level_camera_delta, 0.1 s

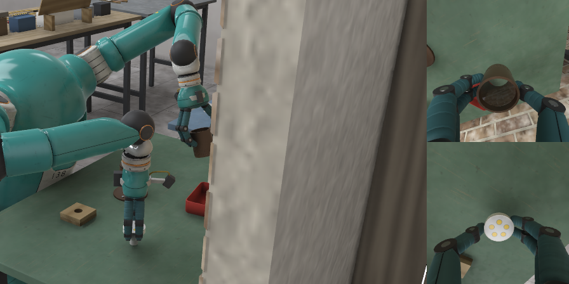R -126 664 1081, -1 100 -1, 9 -1 -100, 41, tips 0 -29 145, 12 29 146, -12 29 146. L 11 589 1434, 27 95 -18, 82 -12 56, 49, tips 0 35 145, 12 -31 146, -12 -32 146. Camera 1563, 3 38 92, 100 -7 0

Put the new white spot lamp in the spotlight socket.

R500499500500500500485t500525491i500479494m500479494 L499500500500500500485t500478495i500517496m500518495
